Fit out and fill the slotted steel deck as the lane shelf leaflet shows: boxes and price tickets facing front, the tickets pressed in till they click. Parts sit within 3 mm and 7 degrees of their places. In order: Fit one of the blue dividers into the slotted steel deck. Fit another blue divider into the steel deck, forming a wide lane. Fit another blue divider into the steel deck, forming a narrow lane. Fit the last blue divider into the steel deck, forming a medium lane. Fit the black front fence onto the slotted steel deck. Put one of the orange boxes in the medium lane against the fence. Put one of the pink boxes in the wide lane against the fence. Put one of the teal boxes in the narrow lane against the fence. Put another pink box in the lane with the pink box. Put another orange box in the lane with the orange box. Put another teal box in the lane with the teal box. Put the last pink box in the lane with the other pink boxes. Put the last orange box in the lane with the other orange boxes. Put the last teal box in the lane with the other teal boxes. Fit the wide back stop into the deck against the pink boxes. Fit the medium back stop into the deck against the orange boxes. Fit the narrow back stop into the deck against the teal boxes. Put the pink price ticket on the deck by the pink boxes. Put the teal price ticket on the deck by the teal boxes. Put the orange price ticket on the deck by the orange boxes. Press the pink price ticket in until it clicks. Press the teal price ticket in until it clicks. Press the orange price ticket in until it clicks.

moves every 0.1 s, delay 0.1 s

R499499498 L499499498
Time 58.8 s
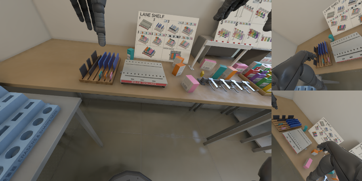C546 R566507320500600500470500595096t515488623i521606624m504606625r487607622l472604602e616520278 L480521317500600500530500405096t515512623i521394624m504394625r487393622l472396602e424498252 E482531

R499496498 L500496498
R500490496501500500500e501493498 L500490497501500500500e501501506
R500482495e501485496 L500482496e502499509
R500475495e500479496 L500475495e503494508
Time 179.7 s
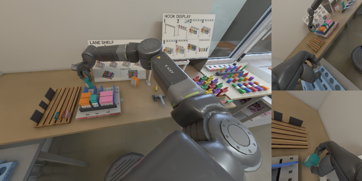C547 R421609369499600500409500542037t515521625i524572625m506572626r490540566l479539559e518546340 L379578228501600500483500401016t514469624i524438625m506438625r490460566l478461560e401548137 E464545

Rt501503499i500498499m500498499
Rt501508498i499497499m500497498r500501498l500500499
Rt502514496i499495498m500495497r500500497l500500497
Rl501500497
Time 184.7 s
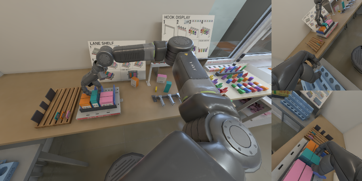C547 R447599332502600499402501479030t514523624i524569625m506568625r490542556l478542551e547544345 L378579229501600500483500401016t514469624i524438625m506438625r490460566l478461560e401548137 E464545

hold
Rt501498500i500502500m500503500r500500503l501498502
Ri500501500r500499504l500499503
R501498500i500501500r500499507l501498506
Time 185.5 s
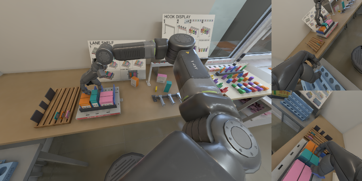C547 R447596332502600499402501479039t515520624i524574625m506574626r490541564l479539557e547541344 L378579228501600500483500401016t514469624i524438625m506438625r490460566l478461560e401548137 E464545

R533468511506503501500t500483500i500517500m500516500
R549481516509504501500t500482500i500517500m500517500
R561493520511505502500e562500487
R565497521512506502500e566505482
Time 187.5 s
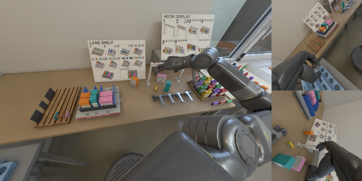C547 R556588372511574566401500516087t515495624i524598626m506598626r490541566l478539559e622573283 L378578229500600500483500401016t514469624i524438625m506438625r490460566l478461560e400548137 E464545

R497553524e498499509
R493545533e496494523
R493531531
R495519522
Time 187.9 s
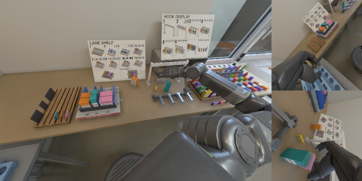C547 R558609383512573567402500518087t515495624i524598626m506598626r490541566l478539559e621573288 L378578229500600500483500401016t514469624i524438625m506438625r490460566l478461560e400548137 E464545

R497507510
R498502503
hold
hold
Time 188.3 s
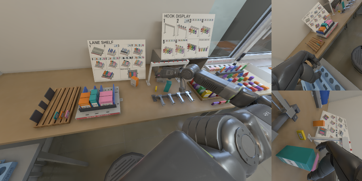C547 R557613386512573567402500518087t515495624i524598626m506598626r490541566l478539559e621572290 L378578228500600500483500401016t514469624i524438625m506438625r490460566l478461560e401548137 E464545

hold
hold
hold
R498500501
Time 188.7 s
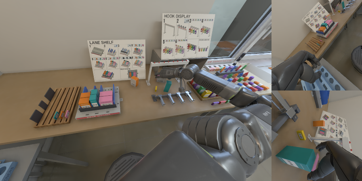C547 R557613386512573567402500518087t515495624i524598626m506598626r490541566l478539559e621572290 L378578228500600500483500401016t514469624i524438625m506438625r490460566l478461560e400548137 E464545

R497500502
hold
hold
hold
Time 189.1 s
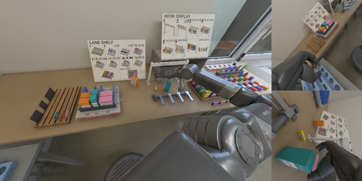C547 R556613387512573567402500518087t515495624i524598626m506598626r490541566l478539559e621571291 L378578228500600500483500401016t514469624i524438625m506438625r490460566l478461560e400548137 E464545

R501503504
R502508508
R502514512
R502516514
R502514513e497491511
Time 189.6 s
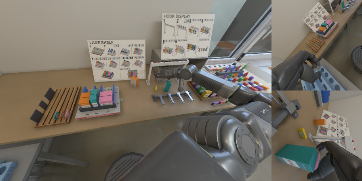C547 R557616389512573567402500518087t515495624i524598626m506598626r490541566l478539559e620570293 L378578229500600500483500401016t514469624i524438625m506438625r490460566l478461560e400548137 E464545

R501510510t500502500i500498500m500498500e498490509
Rt500508500i500492500m500492500e499493505
Rt500511500i500489500m500489500
Rt500511500i500489500m500489500
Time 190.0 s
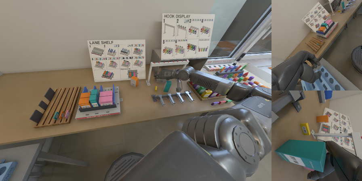C547 R558620393512573567402500518082t515498625i524595626m506595626r490541566l478539559e619567297 L378578228500600500483500401016t514469624i524438625m506438625r490460566l478461560e400548137 E464545

Rt500501500i500500499m500499500
Rt500505500i500499500m500499499r500500499l501500499
Rt500511500i499497500m500496499r500500497l501500497
Rt501514500i499494501m500493499
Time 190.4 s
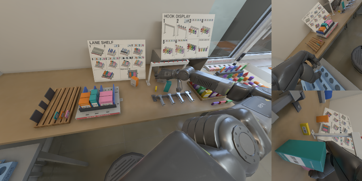C547 R558620393512573567402500518069t515505625i524589625m506589625r490541565l479539559e619567297 L378578228500600500483500401016t514469624i524438625m506438625r490460566l478461560e400548137 E464545

Ri499494500r500500497
Rt501514499i500491500m500491499r500500497l501500498
Rl501501498
R499496499r500500497l500501498
R499492496l500500498
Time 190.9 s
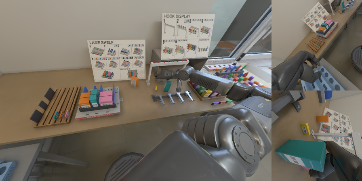C547 R558620393512573567402500518066t515506624i524587625m507587625r490540561l479540555e619567297 L378578228500600500483500401016t514469624i524438625m506438625r490460566l478461560e400548137 E464545

R499484490t500515500i499493500r500501497l500500498
R499477484
R500464477
R502453470r500501498l500501499e508511471
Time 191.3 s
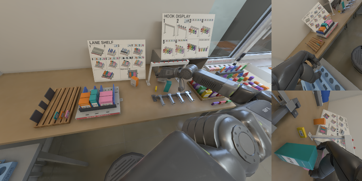C547 R558613388512573567402500518066t515506625i524587625m507587625r490541558l479540553e620568292 L378578228500600500483500401016t514469624i524438625m506438625r490460566l478461560e400548137 E464545

R505446465e506512471
R506444464e505512473
R507443463e504508477
R507443463i500493500r499501499l500501499e502504484
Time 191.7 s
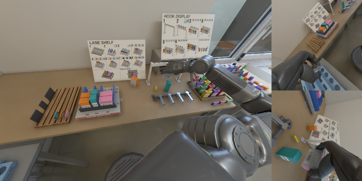C547 R560589372512572568402500518066t515506625i524587625m507587625r490542556l478541552e623573279 L378578229500600500483500401016t514469624i524438625m506438625r490460566l478461560e400548137 E464545

R507444464499500500500e501504490
R506446466e499502499
R503452479
R500462497
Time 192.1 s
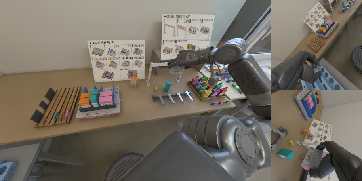C547 R563571360512573568402500518066t515506625i524587625m507587625r489543556l478542551e623574277 L378578229500600500483500401016t514469624i524438625m506438625r490460566l478461560e400548137 E464545

R496476522
R493489539
R492497540
R494499528
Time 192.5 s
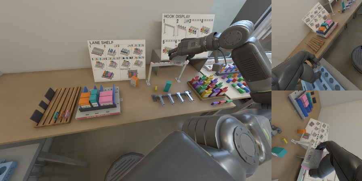C547 R561562369512573567402500518066t515506625i524587625m507587625r489543556l478542551e623568286 L378578229500600500483500401016t514469624i524438625m506438625r490460566l478461560e400548137 E464545

R497499514
hold
hold
hold
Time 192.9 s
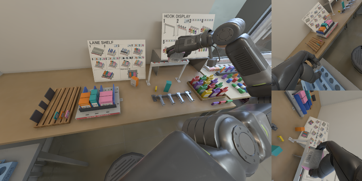C547 R561562374512573567402500518066t515506625i524587625m507587625r489543556l478542551e621565291 L378578228500600500483500401016t514469624i524438625m506438625r490460566l478461560e400548137 E464545

hold
E507501
E528503
E559506
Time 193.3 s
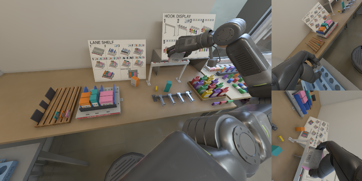C548 R562562373513573567402500519066t515506625i524587625m507587625r489543556l478542551e622565289 L378578230500600500482500402016t514469624i524438625m506438625r490460566l478461560e399548138 E465545

E593510
E623514
E642516
E649517
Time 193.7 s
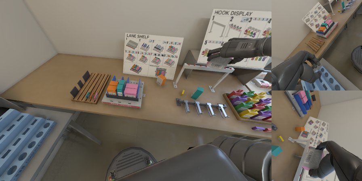C550 R612561340537573557416500554066t515506625i524587625m507587625r489543556l478542551e636564240 L387577276501600500447500415016t514469624i524438625m506438625r490460566l478461560e373547183 E487547

E644516
E626514
E596511
E560507
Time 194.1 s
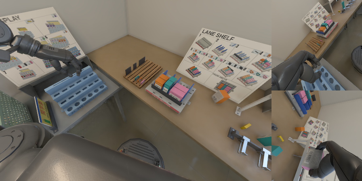C554 R654560261563573527460500592066t515506625i524587625m507587625r489543556l478542551e619563164 L432576332500600500409500459016t514469624i524438625m506438625r490460566l478461560e368546262 E520551

hold
hold
hold
hold
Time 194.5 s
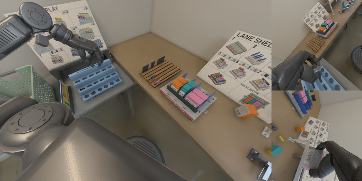C555 R657560238566573518474500597066t515506625i524587625m507587625r489543556l478542551e608563148 L448576341500600500404500473016t514469624i524438625m506438625r490460566l478461560e375545282 E529552

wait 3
B501497493
B502491479
B502484461
L504499500500500501500 B503477447
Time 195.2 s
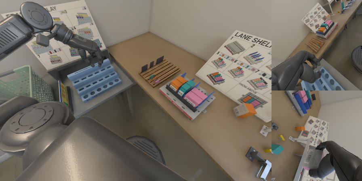C555 R657559238566573517474500597066t515506625i524587625m507587625r489543556l478542551e609563145 L449576341501600500404501473016t514469624i524438625m506438625r490460566l478461560e378545284 E529552

L504498499 B504472437
B504469429
B504469427
B504470429
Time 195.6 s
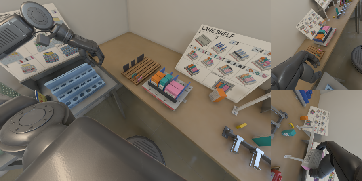C555 R657560237566573517474500597066t515506625i524587625m507587625r489543556l478542551e608563147 L449576341500600500404500473016t514469624i524438625m506438625r490460566l478461560e375545282 E529552

B503473436
B503477445
B503482459
B502490476
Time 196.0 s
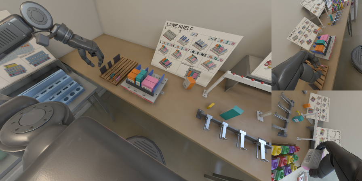C555 R657560237566573518474500597066t515506625i524587625m507587625r489543556l478542551e607563147 L448575341500600500404500473016t514469624i524438625m506438625r490460566l478461560e374545283 E529552

hold
hold
hold
hold
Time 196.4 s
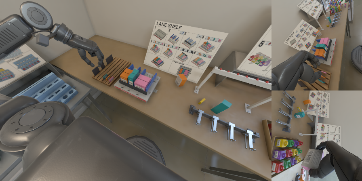C555 R657560238566573518474500597066t515506625i524587625m507587625r489543556l478542551e608563148 L448576341500600500404500473016t514469624i524438625m506438625r490460566l478461560e374545283 E529552

Rt499514499m499493500
hold
hold
hold
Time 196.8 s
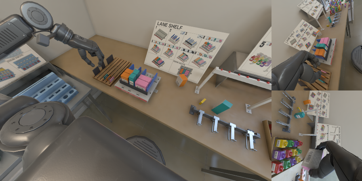C555 R657560238566573518474500597066t514506624i524587625m506587626r489543556l478542551e608563147 L448576341500600500404500473016t514469624i524438625m506438625r490460566l478461560e375545283 E529552

R493502506500497500500
R486506512500493500500
R473513522500487500500
R462518531500481500500
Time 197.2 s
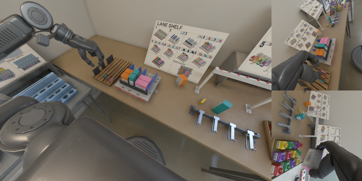C555 R655561240565573520470500596066t514506624i524587625m506587626r489543556l478542551e608563147 L448576341500600500404500473016t514469624i524438625m506438625r490460566l478461560e375545283 E529552

R453522537500477500500e504501505
R450524540500475500500
R449524540500474500500
R449525541500474500500
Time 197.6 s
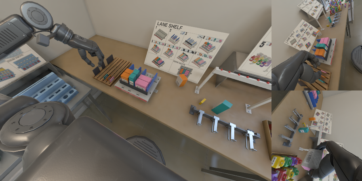C555 R637569253557573538445500583066t514506624i524587625m506587626r489543556l478542551e609563149 L448576341500600500404500473016t514469624i524438625m506438625r490460566l478461560e375545283 E529552

R448525542500474500500
R449525542500474501500t501514500m500492499
R449524542500473501500
R450524541500474500500
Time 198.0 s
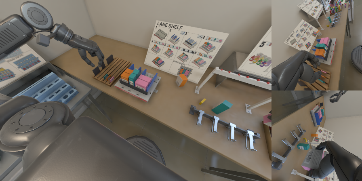C555 R614580272538573557417500555066t514506624i524587625m506587626r489543556l478542551e619556160 L448576341500600500404500473016t514469624i524438625m506438625r490460566l478461560e375545283 E529552

R449524542500474500500
R450525542500474500500
R450525543500473500500e524485568
R450525543500474500500e518487575
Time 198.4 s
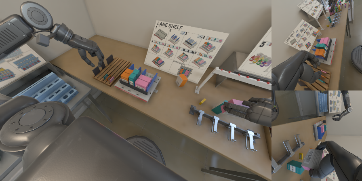C555 R595589286519573565404501528066t515506625i524587625m506587626r489543556l478542551e627551176 L448576341500600500404500473016t514469624i524438625m506438625r490460566l478461560e375545282 E529552

R450524543500474501500e512493578
R449525543500474501500e505504581
R450524544501474500500e498512580
R451523543501475500500e489517580
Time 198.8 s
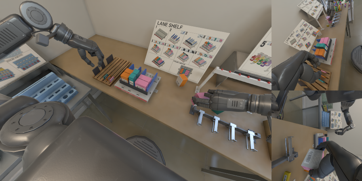C555 R574599303495574567400500492066t515506625i524587625m506587626r489543556l478542551e633548206 L448576341500600500404500473016t514469624i524438625m506438625r490460566l478461560e375545282 E529552

R452524541500475500500e482522577
R456520537500478500500e477521568
R466516528501483501500e479517550
R479509518501489501500
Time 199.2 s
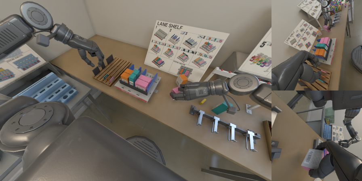C555 R552609320471574561410500457066t515506625i524587625m506587626r489543556l478542551e624558241 L448576341500600500404500473016t514469624i524438625m506438625r490460566l478461560e375545282 E529552

R491504508
hold
hold
hold
